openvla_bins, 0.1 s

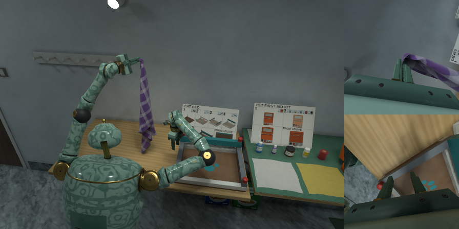R 22 196 1353, 0 87 50, 49 -44 75, 46. L -200 -323 1256, 69 -44 57, 24 89 40, 2. Base. Camera 1834, 0 -86 -51

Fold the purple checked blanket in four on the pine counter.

128 128 128 128 128 128 106 130 122 124 133 131 125 0 128 128 128
